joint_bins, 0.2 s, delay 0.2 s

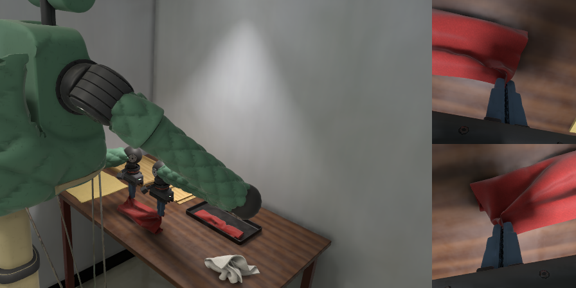R joints 47 31 -92 111 46 -82 84, 507 -2 69, 0 0 -100, -1 100 0, 2. L joints -1 29 -29 118 25 -100 38, 503 205 68, 0 0 -100, -1 100 0, 2. Torso joints 936. Base. Camera -443 -1088 957, 71 60 -35, 67 -74 9

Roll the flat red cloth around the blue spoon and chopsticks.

127 127 128 124 128 130 126 7 129 127 127 124 127 131 127 7 128 128 128 128
